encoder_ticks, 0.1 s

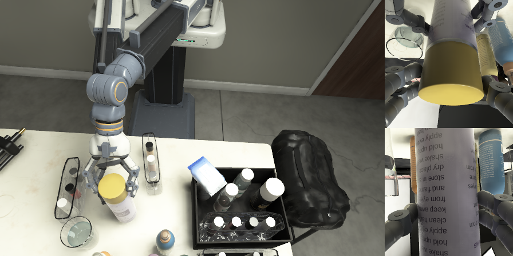R joints -6 77 158 49 -15 -142, 827 -46 958, 88 28 -38, -30 95 0, 60, tips 0 -40 145, 12 37 147, -12 38 147. L joints -19 96 260 -12 -63 -69, 834 -46 1052, 58 0 -82, 0 100 0, 61, tips 0 42 146, 12 -36 147, -12 -36 147. Torso joints 672. Camera 1045 107 1642, -56 7 -82, -1 100 9
1984,2925,158,2604,1878,427,60,0,-40,145,12,37,147,-12,38,147,1837,3141,260,1912,1336,1259,61,0,42,146,12,-36,147,-12,-36,147,672

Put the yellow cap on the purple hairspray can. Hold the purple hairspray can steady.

1984,2925,158,2606,1879,425,66,0,-43,145,12,40,147,-12,41,147,1836,3140,259,1911,1337,1259,66,0,45,146,12,-40,147,-12,-40,147,672
